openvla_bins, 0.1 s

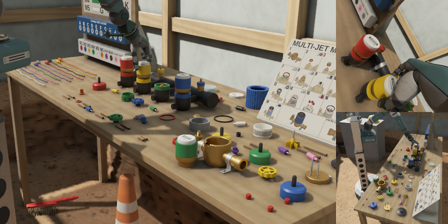R -100 -191 1774, 16 96 22, 54 -27 79, 46, tips 15 5 124, 15 88 125, 6 43 74. Base. Camera 504, 1 -95 -32

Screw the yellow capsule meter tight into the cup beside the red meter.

128 128 128 128 128 127 118 128 130 128 128 126 128 128 128 128 128 128 128
